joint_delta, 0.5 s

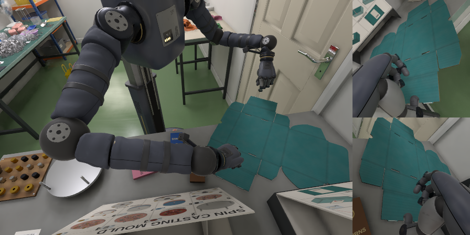R joints 45 65 -70 99 106 -41 -57, 471 -249 75, 4 10 -99, 35 93 11, 27, tips 16 18 106, 16 76 107, 6 43 74, -10 41 66, -21 39 59. L joints 12 41 -14 99 78 -73 -55, 469 241 71, 3 -10 -99, -35 93 -11, 27, tips 16 -18 107, 16 -76 108, 6 -43 74, -10 -41 66, -22 -39 60. Torso joints 761. Base. Camera 528 -569 634, -42 56 -71, 85 53 -9

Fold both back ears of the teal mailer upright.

R444451506418525520406499t500500500i500500500m500500500r500500501l500500501 L483471482423492542421501t500500500i500500500m501500500r500500500l500500500 B500500500
